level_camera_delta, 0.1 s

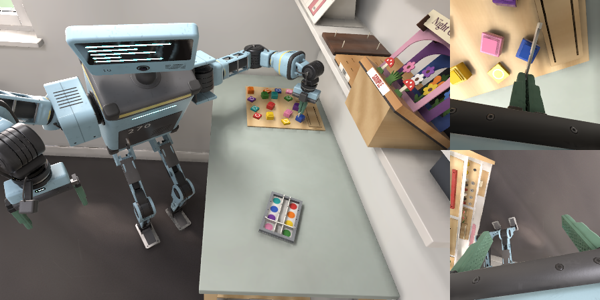R -368 585 374, 0 100 0, -83 0 -56, 110. L 402 770 1078, 1 100 0, 83 0 -56, 2. Base. Camera 856, 4 70 72, 100 -5 0

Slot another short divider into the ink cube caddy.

R500500500 L482500447499516500498 B500500500
